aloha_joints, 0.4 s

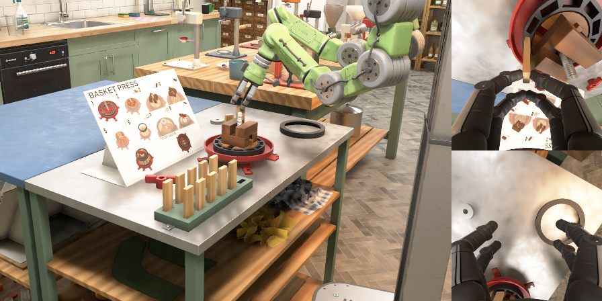R joints 14 -20 82 54 114 143 -86, 479 -342 193, 5 -18 -98, -98 -21 -1, 89, tips 19 -52 147, 18 53 147, -18 53 147, -18 -52 147. L joints -38 1 47 67 116 123 94, 540 -48 174, 44 12 -89, -26 96 0, 6, tips 18 10 146, 18 -12 146, -18 -6 145, -18 5 145. Torso joints 780. Base. Camera 87 1549 630, 28 -89 -36, -95 -30 2
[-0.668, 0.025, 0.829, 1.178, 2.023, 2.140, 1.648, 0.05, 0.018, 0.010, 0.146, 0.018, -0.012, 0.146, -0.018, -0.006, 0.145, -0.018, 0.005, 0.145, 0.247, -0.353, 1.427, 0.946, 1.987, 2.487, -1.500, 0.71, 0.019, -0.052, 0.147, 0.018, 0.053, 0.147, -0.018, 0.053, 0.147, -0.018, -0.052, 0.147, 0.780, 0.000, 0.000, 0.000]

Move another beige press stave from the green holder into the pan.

[-0.675, 0.012, 0.801, 1.202, 2.035, 2.089, 1.690, 0.00, 0.018, -0.006, 0.138, 0.018, 0.012, 0.134, -0.018, 0.016, 0.133, -0.018, -0.017, 0.133, 0.247, -0.352, 1.427, 0.946, 1.987, 2.487, -1.500, 0.71, 0.019, -0.053, 0.147, 0.018, 0.053, 0.147, -0.018, 0.053, 0.147, -0.018, -0.053, 0.147, 0.781, 0.000, 0.000, 0.000]
